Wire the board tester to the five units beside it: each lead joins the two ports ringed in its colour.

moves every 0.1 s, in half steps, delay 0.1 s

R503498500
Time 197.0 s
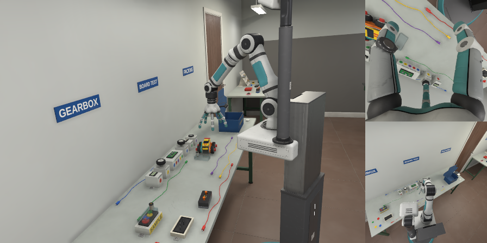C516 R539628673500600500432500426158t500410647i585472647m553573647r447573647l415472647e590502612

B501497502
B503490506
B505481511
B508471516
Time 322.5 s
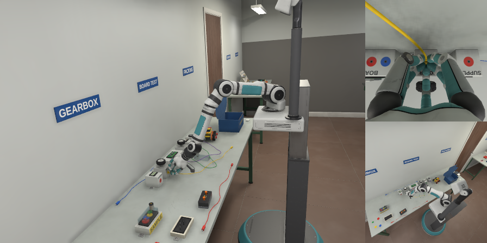C516 R464695649435571525425443466009t500484647i515495647m507507644r494509645l491496644e556563647

R503490500t500490500i509497500m508514503r491511502l485496503
R509490498t500491500i509497500r493509502l488497502
R513488497t500495500i506498501r495506501
R510484497i502499500r497504501
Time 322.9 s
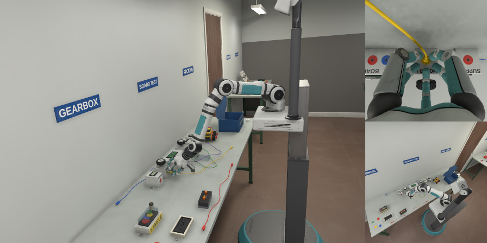C516 R465694648434571526425443466034t500474646i524492646m515520647r486520646l476492646e556561647

R509480498r499502500
R512472498
R517458499
R531440506500504500500
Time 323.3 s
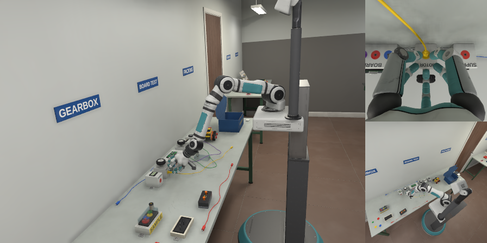C516 R467688648434571525425443466037t500474646i524492646m515521647r485522646l475492647e558555647

R546428514500508500500
R560438531500514500500
R569458549500522500500r500499500
R574478561499526498500
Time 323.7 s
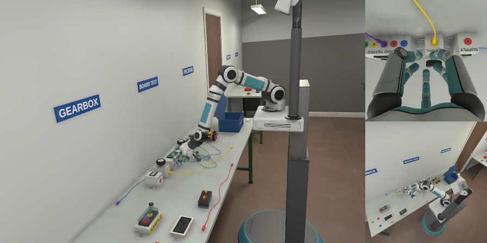C516 R480675654437571532422442474037t500474646i524492646m515521647r485521646l475492647e564540648

R575490565500530497500
R573496567500534497500
R572498565500536500500
R568498563500536500500
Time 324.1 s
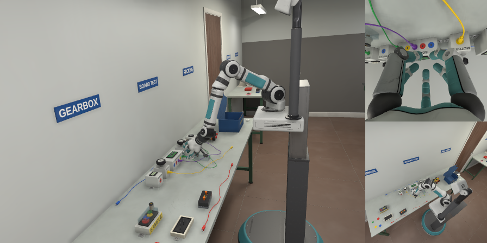C516 R496674669447572546418443494036t500474646i524492646m515521647r485521646l475492647e567535651

R565498560499536498500
R564498559499536498500
R563498557499534498500
R560498554499534498500
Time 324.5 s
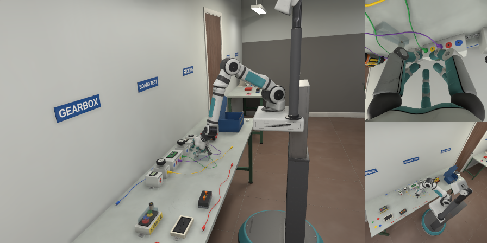C516 R510674682462573557419444517036t500474646i524492646m515521647r485521646l475492647e568532654

R557498554499536498500
R557498554499536498500
R559498555500536500500
R559498555500534500500
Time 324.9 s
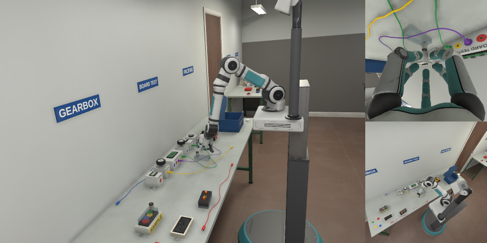C516 R523674694479574564426445539036t500474646i524492646m515521647r485521646l475492647e568531659

R557498554499534498500
R559498555499536498500
R560498557499536498500
R560498557497534500500
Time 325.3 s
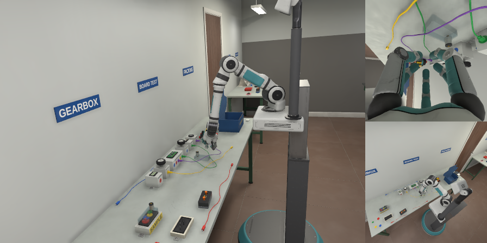C516 R536674707497575567439446558036t500474646i524492646m515521647r485521646l475492647e568530667

R561498558498534501500
R565498560500536500500
R567498562499536498500
R568498566498534501500
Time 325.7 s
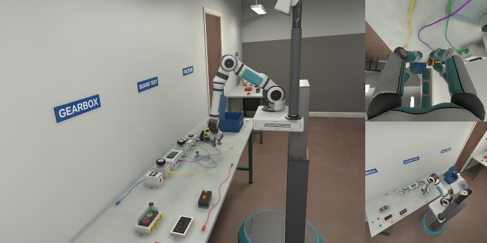C516 R551674720515575564457447573036t500474646i524492646m515521647r485521646l475492647e569528677

R572498568498532501500
R574498568500530500500
R570498566500526500500
R559498555500520500500
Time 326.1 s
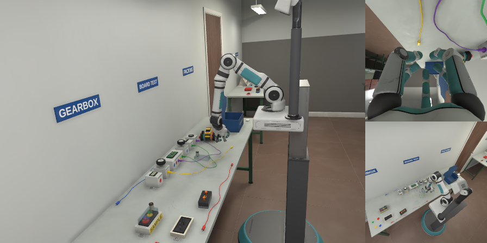C516 R566674735529576558475447581036t500474646i524492646m515521647r485521646l475492647e573527691

R546498543500514500500
R533498530500510500500
R524498519500506500500
R513498510
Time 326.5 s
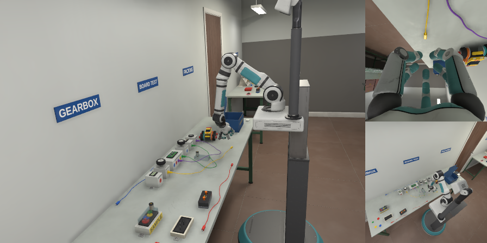C516 R574674742533576555482448583036t500474646i524492646m515521647r485521646l475492647e576527698

R505500503
hold
hold
hold
hold
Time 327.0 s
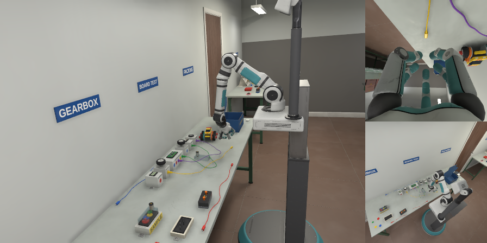C516 R575674742533576555482448583036t500474646i524492646m515521647r485521646l475492647e576527698

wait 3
R505510506
R511522517500502500500
R519538529500504500500
R525552539498504501500
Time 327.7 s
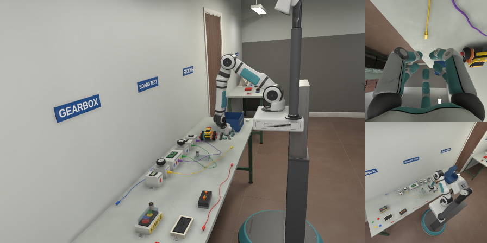C516 R577679746535576555483448583036t500474646i524492646m515521647r485521646l475492647e574531702

R530566545498504501500
R530570545500504500500
R524562535
R515550521
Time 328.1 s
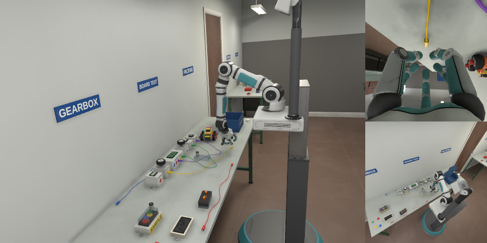C516 R582694755536576553486448584036t500474646i524492646m515521647r485521646l475492647e571545714

R508538509
R505526503
R503516503
R503512500
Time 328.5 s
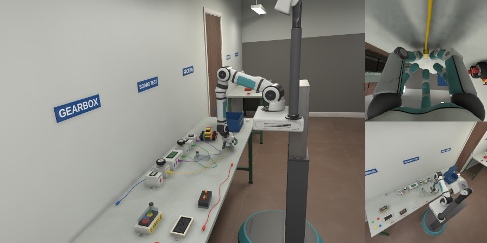C516 R583700756536576553485448584036t500474646i524492646m515521647r485521646l475492647e570551717

hold
R500500500
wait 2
R502502499t500500501i499500500m499498500r501499500l502500500
R500504497t500504501i496501500m497495500r503496500l505501500
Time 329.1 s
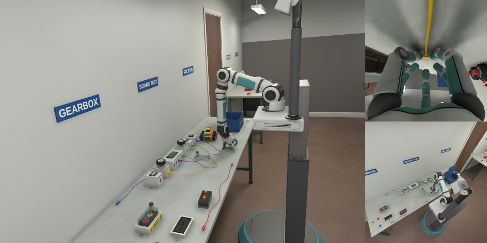C516 R583701756536577553485448584035t500475646i524492646m515521647r485521646l475492647e569552717

R499506498t500507501i493502500m495493500r505494500l508502500
R499506498500502500500t500504501i491502501m497495500r503496500l505502500
R502506499t500498501i502499501m496495500r503496500l505502500
R502506499t500498500i500498500m499498500
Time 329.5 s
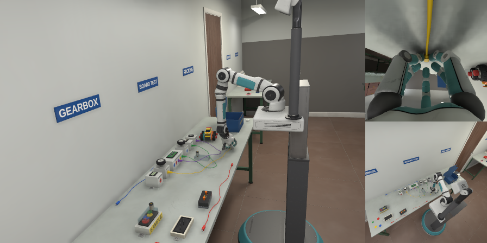C516 R583702756536576553486448584022t500482646i519496647m511515647r488516647l482494647e569553717

Rt500503499i493499497m496495497r503496498l505502498
Rt500506498i488499495m494492494r506492495l509503494
Rt500508496i485500493m493490492r507491493l511504492
Rm495493495l508503495
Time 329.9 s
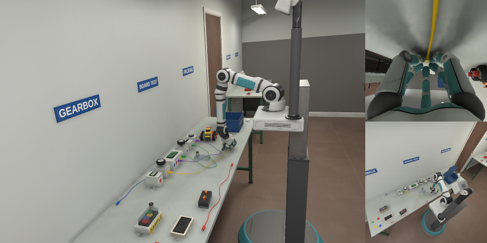C516 R582703756536577553486448584010t500485645i518499646m506508643r493510644l489496643e569554717

Rt500506497i486497493l505502497
R503498500t500503499i491497497m499500500r500499500l500501501
R502492499
R500482497i491497496
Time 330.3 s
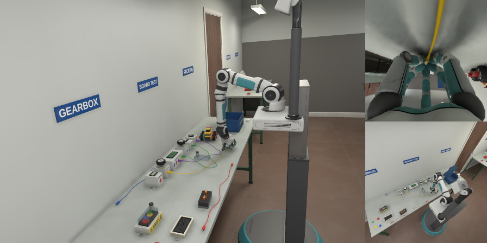C516 R583703756536577553486448584008t500485645i518500646m506507642r493509643l491496643e569553717

R497468497t500502499i494496498m501503501r499502501l497500501
R493456495
R487434490500496500500r500501500
R480416485500490500500
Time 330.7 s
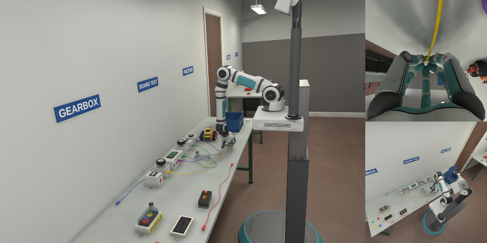C516 R581695755536577553486448584012t500483646i518499646m507509643r492511644l488496644e571544713

R469416479500480500500m500499500l501501499
R457426470500470500500t500504498i492497497m499498499r502498499l502501499
R448448465500466500500t500503499i494497498m500499500r501499500l501501500
R443468462500466500500m500501500r500500499l499500500
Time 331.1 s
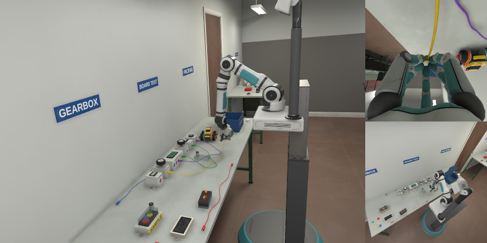C516 R572677749526577559471448580011t500483646i518499646m507509643r492510644l489496643e575529702

R443484462500464500500l499500500
R447494464500464500500
R449498467500466500500
R450500468500466500500
